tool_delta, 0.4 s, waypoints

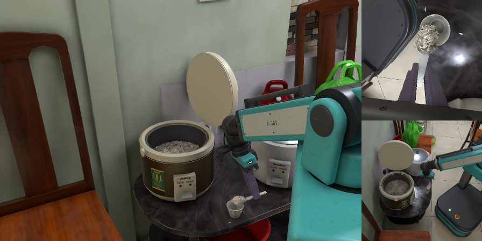R 239 781 976, 31 94 -17, -21 24 95, 15. Camera 1284, -1 44 90, 100 3 0

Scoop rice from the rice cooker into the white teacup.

R500502496495484501485
